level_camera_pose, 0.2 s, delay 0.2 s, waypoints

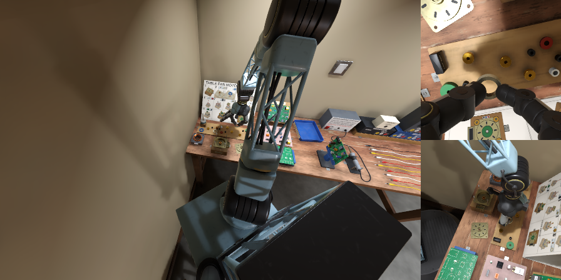R 192 719 697, 0 100 1, -89 0 45, 10, tips 0 -18 176, 30 112 168, 0 16 178, -30 112 168. Base. Camera 836, 0 80 60, 100 0 0
R548680424500600501411500545010t500500500i500500500m500500500r500500500 B500500500

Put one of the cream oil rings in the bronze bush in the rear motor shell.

R531671407500600500410500544000t500505498i500494504m500492497r500494504
